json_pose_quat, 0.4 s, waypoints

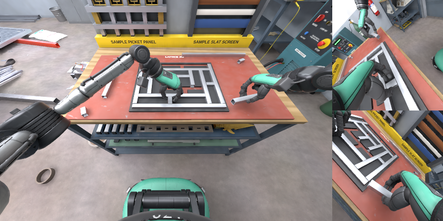R 491 -334 75, 0 0 -100, 97 26 0, 16, tips 15 32 123, 23 63 125, 7 63 125, -9 40 58, -21 40 53. L 517 -20 43, 0 0 -100, 0 100 0, 23, tips 14 -27 124, 24 -65 125, 6 -65 125, -10 -43 56, -22 -42 51. Base. Head 0 41. Camera 193 0 426, 56 0 -83, 0 -100 0
{"right": {"position": [0.491, -0.334, 0.075], "rotation": [0.002, -0.608, -0.794, -0.001], "gripper": 0.016, "thumb": [0.015, 0.032, 0.123], "index": [0.023, 0.063, 0.125], "middle": [0.007, 0.063, 0.125], "ring": [-0.009, 0.040, 0.058], "little": [-0.021, 0.040, 0.053]}, "left": {"position": [0.517, -0.020, 0.043], "rotation": [0.000, -0.002, -1.000, -0.001], "gripper": 0.023, "thumb": [0.014, -0.027, 0.124], "index": [0.024, -0.065, 0.125], "middle": [0.006, -0.065, 0.125], "ring": [-0.010, -0.043, 0.056], "little": [-0.022, -0.042, 0.051]}, "base": [0.000, 0.000, 0.000], "head": [-0.001, 0.718]}

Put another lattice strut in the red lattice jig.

{"right": {"position": [0.522, -0.244, 0.075], "rotation": [0.003, -0.476, -0.880, 0.001], "gripper": 0.001, "thumb": [0.016, 0.042, 0.120], "index": [0.023, 0.057, 0.123], "middle": [0.006, 0.058, 0.123], "ring": [-0.010, 0.041, 0.057], "little": [-0.021, 0.042, 0.051]}, "left": {"position": [0.507, 0.040, 0.073], "rotation": [0.000, 0.072, -0.997, -0.001], "gripper": 0.029, "thumb": [0.015, -0.024, 0.124], "index": [0.024, -0.069, 0.125], "middle": [0.006, -0.069, 0.125], "ring": [-0.010, -0.040, 0.063], "little": [-0.021, -0.040, 0.056]}}
